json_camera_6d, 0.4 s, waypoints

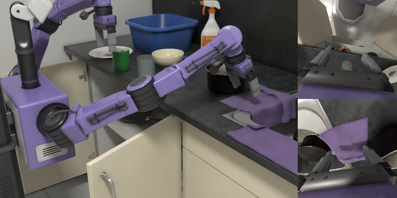R 342 -38 1350, 39 76 52, -46 -33 83, 94. L -165 -207 1492, 4 92 39, -53 -31 79, 94. Camera 941, -4 -92 -39
{"right": {"position": [0.342, -0.038, 1.350], "rotation": [-0.800, 0.558, -0.220, -0.455, -0.327, 0.828], "gripper": 0.094}, "left": {"position": [-0.165, -0.207, 1.492], "rotation": [-0.848, 0.236, -0.475, -0.529, -0.308, 0.791], "gripper": 0.094}}

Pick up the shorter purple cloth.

{"right": {"position": [0.371, -0.005, 1.381], "rotation": [-0.789, 0.579, -0.206, -0.455, -0.325, 0.829], "gripper": 0.094}, "left": {"position": [-0.165, -0.207, 1.491], "rotation": [-0.848, 0.236, -0.475, -0.529, -0.308, 0.791], "gripper": 0.094}}
